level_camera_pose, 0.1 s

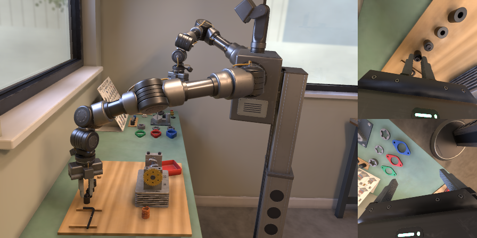R 13 387 1688, 0 100 0, 81 0 -59, 110. L -302 618 1003, 0 100 0, 86 0 52, 21. Base. Camera 1533, 2 30 95, 100 -6 0
R503597672500600500581500441110 L424654501500600500586500552021 B500500500

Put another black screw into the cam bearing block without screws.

L424655501499600500586501552000
